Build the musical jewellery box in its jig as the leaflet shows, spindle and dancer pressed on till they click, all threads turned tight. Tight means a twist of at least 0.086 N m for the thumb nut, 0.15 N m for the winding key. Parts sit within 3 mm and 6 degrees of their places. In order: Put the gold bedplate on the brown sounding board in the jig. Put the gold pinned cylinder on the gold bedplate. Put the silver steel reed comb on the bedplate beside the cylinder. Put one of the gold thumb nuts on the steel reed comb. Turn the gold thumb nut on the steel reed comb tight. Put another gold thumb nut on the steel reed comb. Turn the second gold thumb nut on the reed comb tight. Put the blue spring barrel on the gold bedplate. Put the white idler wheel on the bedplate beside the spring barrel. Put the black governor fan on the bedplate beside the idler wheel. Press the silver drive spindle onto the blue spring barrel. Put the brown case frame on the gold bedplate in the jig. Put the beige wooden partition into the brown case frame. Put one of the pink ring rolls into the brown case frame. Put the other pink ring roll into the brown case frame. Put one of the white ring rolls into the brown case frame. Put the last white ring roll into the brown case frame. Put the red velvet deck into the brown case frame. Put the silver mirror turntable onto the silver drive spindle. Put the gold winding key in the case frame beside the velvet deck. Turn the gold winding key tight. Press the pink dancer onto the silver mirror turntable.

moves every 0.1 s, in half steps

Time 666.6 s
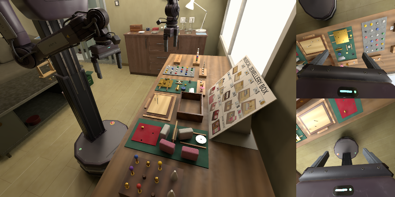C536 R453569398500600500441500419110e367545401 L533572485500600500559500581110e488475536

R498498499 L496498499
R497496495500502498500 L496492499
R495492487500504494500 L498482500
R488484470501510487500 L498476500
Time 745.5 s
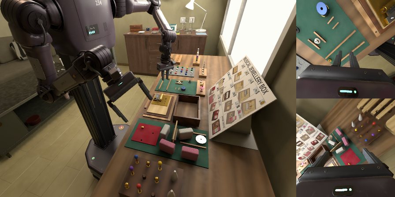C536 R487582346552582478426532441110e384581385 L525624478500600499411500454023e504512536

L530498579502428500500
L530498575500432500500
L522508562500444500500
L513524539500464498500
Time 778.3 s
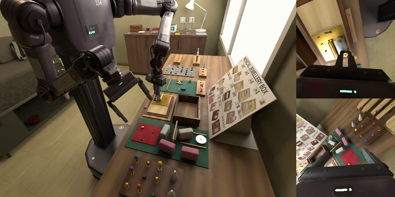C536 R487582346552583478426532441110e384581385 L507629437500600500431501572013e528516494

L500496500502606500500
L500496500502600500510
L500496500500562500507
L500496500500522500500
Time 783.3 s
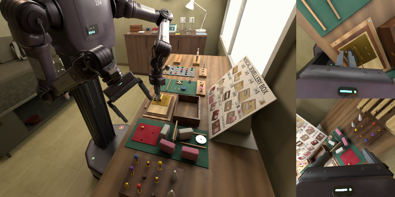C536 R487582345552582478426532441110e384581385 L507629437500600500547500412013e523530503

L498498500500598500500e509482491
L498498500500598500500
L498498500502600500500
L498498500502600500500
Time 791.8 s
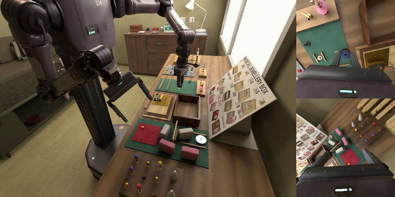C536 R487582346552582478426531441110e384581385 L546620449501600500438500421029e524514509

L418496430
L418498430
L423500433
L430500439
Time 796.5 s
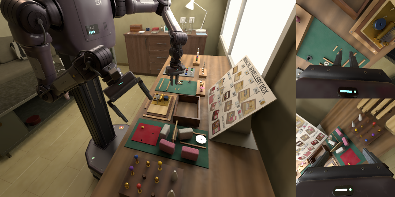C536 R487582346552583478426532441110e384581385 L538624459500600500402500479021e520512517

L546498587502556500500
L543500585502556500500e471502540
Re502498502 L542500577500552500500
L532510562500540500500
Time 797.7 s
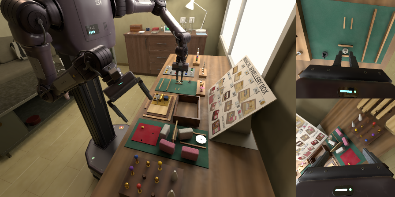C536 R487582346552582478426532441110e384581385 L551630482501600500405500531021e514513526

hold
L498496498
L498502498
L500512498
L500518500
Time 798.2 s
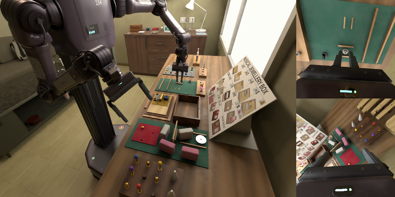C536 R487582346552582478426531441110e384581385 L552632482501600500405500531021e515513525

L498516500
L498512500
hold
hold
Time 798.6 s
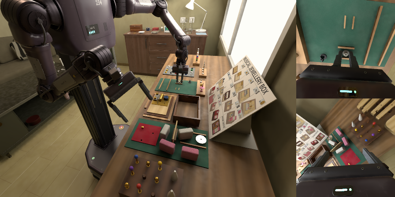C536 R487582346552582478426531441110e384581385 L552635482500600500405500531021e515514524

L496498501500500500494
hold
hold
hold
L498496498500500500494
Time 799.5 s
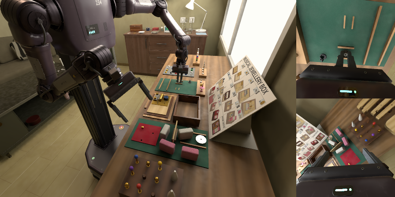C536 R487582346552582478426531441110e384581385 L552634482500600500405500531011e515514524

hold
hold
L498482498
L495462495
L487440477
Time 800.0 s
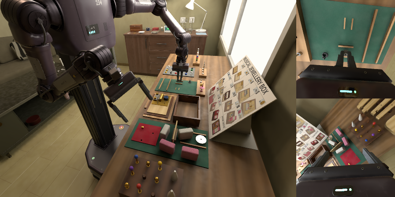C536 R487582346552583478426531441110e384581385 L551629481500600500405500531011e514513525

L474430455
L461450430e514484484
L450478412
L447494404
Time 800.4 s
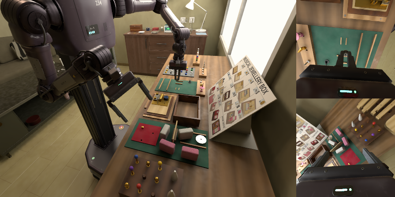C536 R487582346552582478426532441110e384581385 L543620465500600500405500531011e516510523

L447498404
L447498404
L445498404
L447498404e532510419
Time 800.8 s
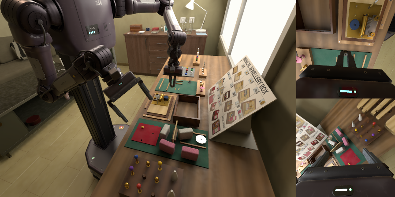C536 R487582346552583478426531441110e384581385 L531620444500600500405500531011e524513509

L445500404e529508410
L447498406
L452500411
L463506434
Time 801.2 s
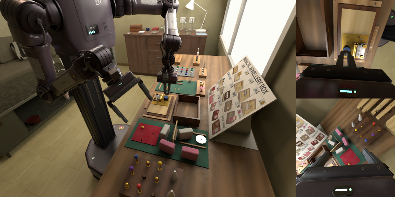C536 R487582345552582478426532441110e384580385 L522621426500600500405500531011e529515489

L475510459
L488512481
L496514497
L500512502
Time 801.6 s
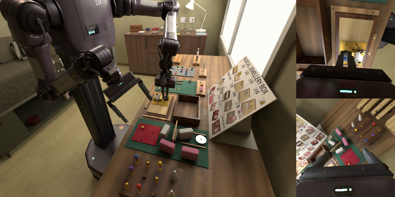C536 R487582345552582478426532441110e384580385 L518624420500600500405500531011e529518483

L500508502
L498504500
hold
hold
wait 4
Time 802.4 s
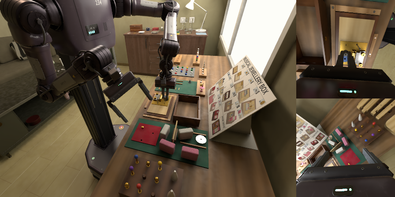C536 R487582345552582478426532441110e384580385 L519625420500600500405500531011e529519483

L500502500500498500500
L500506500
L498508500
L498508502
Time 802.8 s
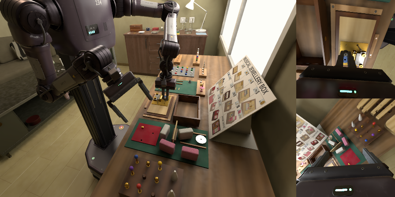C536 R487582345552582479426532441110e384580385 L519626420500600500405500531011e529519483

L498510500
L498512500
L498514500
L498514500
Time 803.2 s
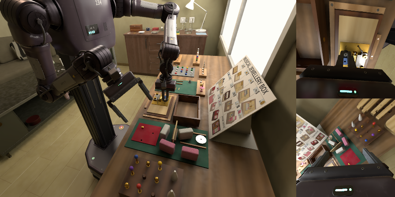C536 R487582345552582478426532441110e384580385 L519629420500600500405500531011e529521482

L498512500
L498508500
L498504500
hold
hold
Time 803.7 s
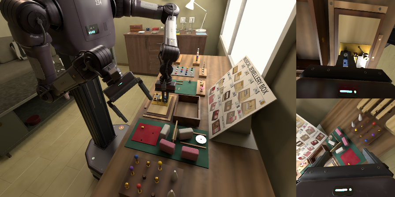C536 R487582346552582478426532441110e384580385 L519631420500600500405500530011e528522482

L498500500500500500510
L498500500500500500507
hold
hold
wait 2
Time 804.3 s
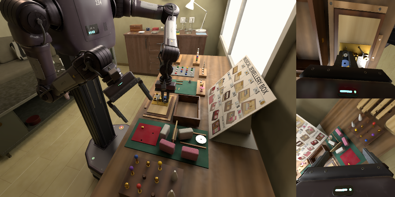C536 R487583345552583479426532441110e384581385 L519631420500600500405500531018e528522482

L500490502
L500474502
L510458513
L526446533500498500500
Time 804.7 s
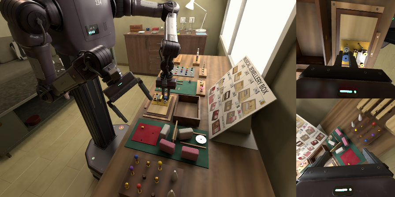C536 R487582345552582479426532441110e384580385 L521625422500600500405500530018e529519484

L543454555500496500500
L558478571500494500500
L565494580500494500500
L569498580500494500500
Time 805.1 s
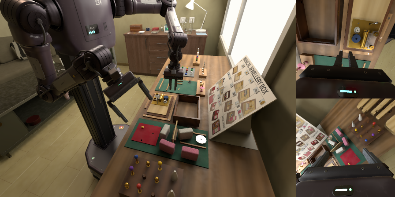C536 R487582346552582479426532441110e384581385 L532620435500600500404500527018e527514499

L567498578500494500500e485484552
L567498578500494500500
L565498578500494500500
L565500580500492498500
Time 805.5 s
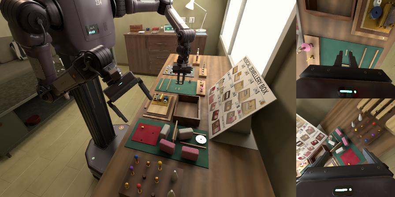C536 R487582346552582478426532441110e384581385 L549620455500600499402500522018e523511511

L567498580502492498500
L567498580502494500500
L567498578500494500500
L564500576500494500500
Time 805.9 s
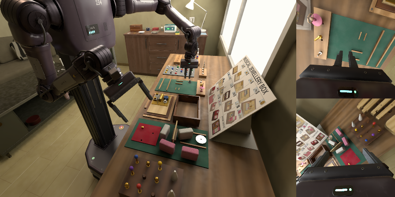C536 R487582346552582478426531441110e384581385 L565620473500600500401500516018e520511517

L553512566
L534534542502496498500
L516540518
L503528506
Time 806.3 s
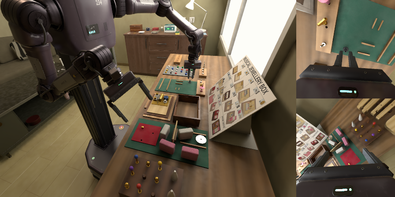C536 R487582346552582478426531441110e384581385 L572627481500600500401500514018e521514515

L498512500
L496504499
hold
hold
L498498500
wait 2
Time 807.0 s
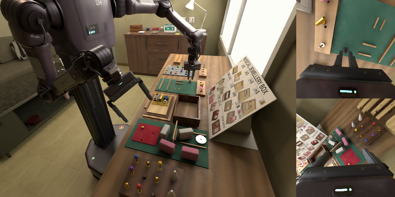C536 R487582346552583478426531441110e384580385 L572629481500600500401500514018e521515515

L498500498500496500500
L498506498498490500500
L498514500498488500500
L498518500500488500500
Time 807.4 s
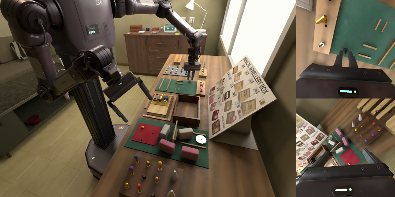C536 R487582346552582478426531441110e384580385 L572631482500600499400500508018e521516514

L498516498
L498512498
L498506500
hold
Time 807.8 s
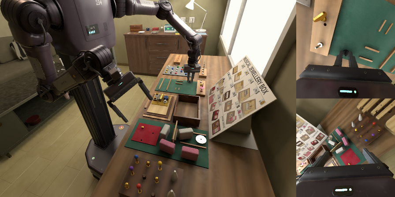C536 R487582346552583478426531441110e384580385 L572634481500600500400500505018e522518513

hold
L498496498500500500494
hold
hold
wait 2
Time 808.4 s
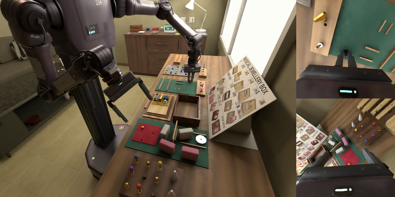C536 R487582346552583478426531441110e384580385 L572634481500600500400500505012e522518513

L496498501500500500496
hold
L498498500500500500497
hold
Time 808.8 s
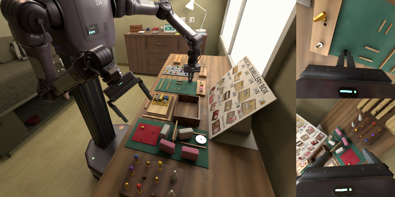C536 R487582346552582478426531441110e384580385 L572634482500600500400500505007e522518513

hold
hold
hold
L496484499
L493466495e497478508
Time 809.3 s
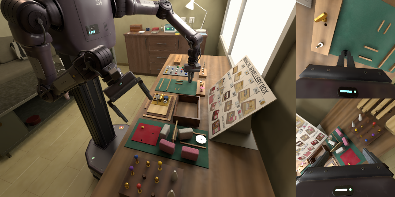C536 R487582346552583478426531441110e384581385 L571632481500600500400500505007e521517513

L484446482
L469436464500504500500
L450454444500508500500
L438480429502508500500
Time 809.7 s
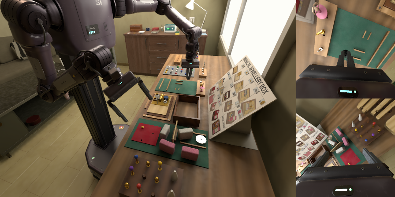C536 R487582346552582478426531441110e384581385 L565622474500600499400500508007e520511517

L433494422502508500500
L435498418500508500500
L433500420500510500500
L433500422500510500500e519500459
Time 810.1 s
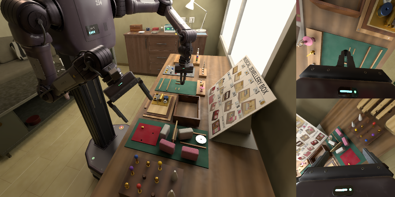C536 R487582346552583478426531441110e384581385 L549621454500600500401500516007e523512512

L433498422500508500500
L433498420500508500500
L431498420498510500500
L433498422498510500500
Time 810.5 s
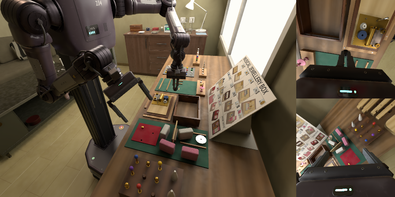C536 R487582346552583478426531441110e384581385 L535621436500600500403500523007e527514501

L435498422500508500500
L433500422500508500500
L438500425500508500500
L445500436500508500500
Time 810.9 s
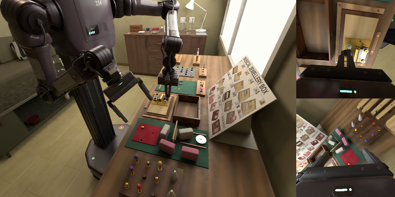C536 R487582345552583478426532441110e384581385 L521621420500600500404500529007e529517486

L462506455
L477512477500502500500
L491514491
L498514498
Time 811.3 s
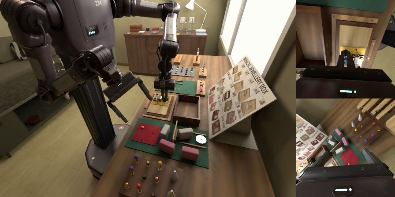C536 R487582345552582478426532441110e384581385 L517624414500600500405500530007e529520478

L498510502
L498506502
L498502500
L498500500
hold
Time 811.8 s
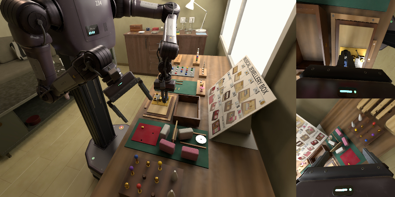C536 R487582345552582478426532441110e384581385 L517626415500600500405500530007e529521478

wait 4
L498502500500498500500
L500506500500494500500
L500508500
L498510502500498500500
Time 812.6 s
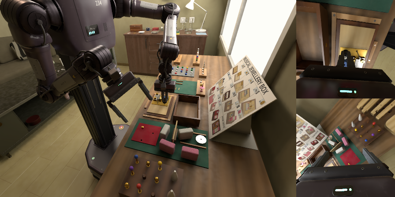C536 R487582345552582479426532441110e384581385 L517627414500600500404500528007e529521478

L496512502
L498514500
L498512500
L500508500
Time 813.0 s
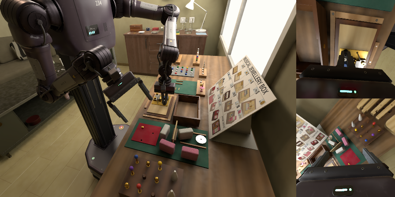C536 R487582345552582479426532441110e384581385 L517630415500600500404500528007e528523477

hold
hold
L498502502500500500508
hold
hold
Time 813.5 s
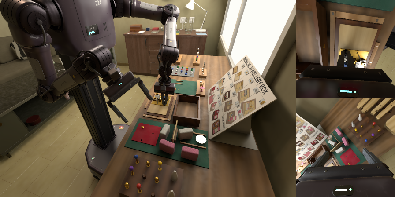C536 R487582345552582479426532441110e384581385 L517630415500600500404500527007e528523477

hold
hold
hold
L498490500
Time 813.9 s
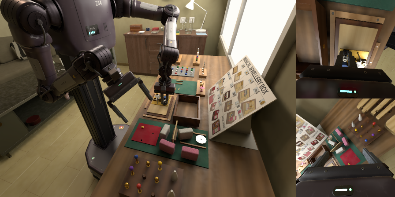C536 R487583345552583479426532441110e384581385 L517631415500600500404500527015e528523477

L498474500
L509456509500498500500e506470515
L527438525
L548444542500496500500
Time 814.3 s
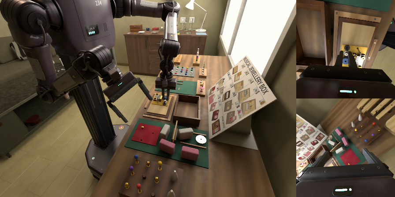C536 R487582345552582479426532441110e384581385 L519624416500600500404500527015e529517482

L566470556500494500500
L577490565500494500500
L579498566500496500500
L579500566500496500500
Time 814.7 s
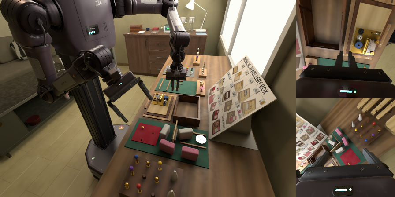C536 R487582346552582479426532441110e384581385 L536618431500600500403500523015e528513495

L579498564500494500500
L579498564500494498500
L577498567500494498500
L577498567502494500500e496488513
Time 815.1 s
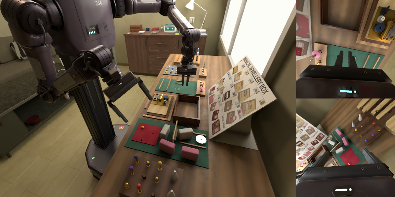C536 R487582346552582478426532441110e384581385 L552618443500600499402500519015e526512504

L579498564502494500500
L581498562
L577500567500496500500
L577498567500494498500
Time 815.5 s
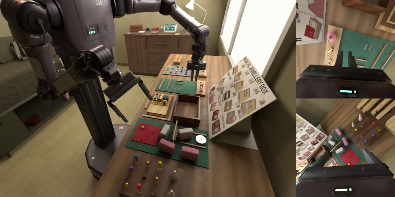C536 R487582346552582478426532441110e384581385 L570618458500600500401500515015e526511504

L577496565500494498500
L567502554500494500500
L550510540
L529516524502498498500
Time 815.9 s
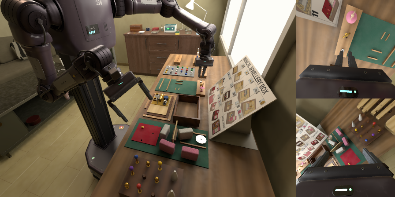C536 R487582346552582478426531441110e384581385 L587619471499600499401499511015e527514499

L511514511
L498510502
L496504499
hold
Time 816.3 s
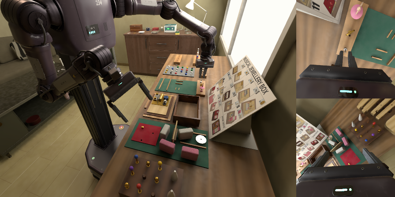C536 R487582346552582478426532441110e384581385 L589622473500600500401500510015e527516497

L498500500
hold
L496498499
hold
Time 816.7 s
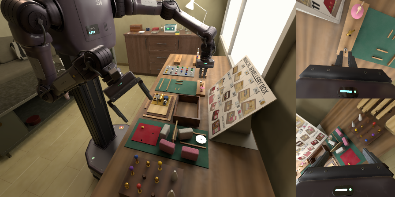C536 R487582346552583478426531441110e384581385 L589623474500600500401500510015e527516497

hold
hold
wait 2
L498506500
L498514500
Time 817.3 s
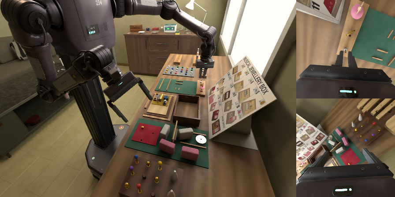C536 R487582346552582478426531441110e384581385 L590623473500600500401500510015e528516496

L496522499
L498524498
L498522500
L498514500
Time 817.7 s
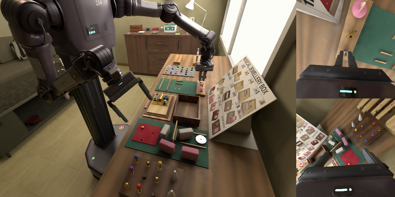C536 R487582346552583478426531441110e384581385 L590628473500600500401500510015e528520493

L496506501
hold
hold
L496496499500500500485
hold
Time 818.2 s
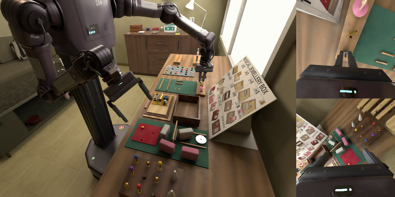C536 R487582346552582478426531441110e384581385 L590630473500600500401500510015e528521493

hold
hold
hold
L498498500
